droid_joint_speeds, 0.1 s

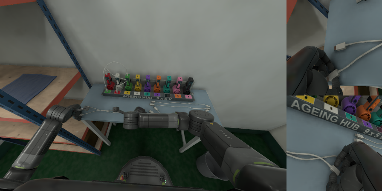R joints 57 5 -90 101 18 -103 115, 396 67 -5, 6 13 -99, 92 -40 0, 6, tips 18 32 106, 18 62 107, 6 43 75, -10 40 66, -22 39 60. L joints -8 43 8 115 19 -76 34, 387 450 -4, -4 9 -99, -91 -41 0, 7, tips 17 -31 106, 18 -63 107, 7 -43 74, -9 -40 66, -21 -39 59. Torso joints 292. Base. Camera 89 6 579, 65 4 -76, 5 -100 0

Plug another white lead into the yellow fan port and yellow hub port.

[0.00, 0.00, 0.00, 0.00, 0.00, 0.00, 0.00, 0.97, -0.004, 0.024, 0.002, 0.000, -0.021, 0.004, 0.000, 0.000, 0.000, 0.000, 0.000, 0.000, 0.000, 0.000, 0.000, 0.00, 0.00, 0.00, 0.00, 0.00, 0.00, 0.00, 0.96, 0.000, -0.026, -0.001, 0.002, 0.022, 0.001, 0.000, 0.000, 0.000, 0.000, 0.000, 0.000, 0.000, 0.000, 0.000, 0.000, 0.000, 0.000, 0.00]
